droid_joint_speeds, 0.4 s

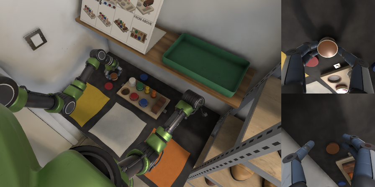R joints 6 23 84 -11 -68 -164, 668 -299 71, 0 0 -100, -93 36 0, 73, tips 0 -46 145, 12 45 146, -12 44 146. L joints 11 18 85 28 -74 134, 623 275 28, -1 0 -100, 82 -57 -1, 45, tips 0 31 145, 12 -32 146, -12 -30 146. Torso joints 599. Base. Camera 131 -308 991, 43 30 -85, 59 -80 1

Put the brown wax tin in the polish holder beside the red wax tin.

[0.00, 0.00, 0.00, 0.00, 0.00, 0.00, 0.42, 0.000, 0.000, 0.000, 0.000, 0.000, 0.000, 0.000, 0.000, 0.000, 0.00, 0.00, 0.05, -0.01, -0.04, 0.03, 0.77, 0.000, 0.000, 0.000, 0.000, 0.000, 0.000, 0.000, 0.003, -0.001, 0.000, 0.000, 0.000, 0.000]
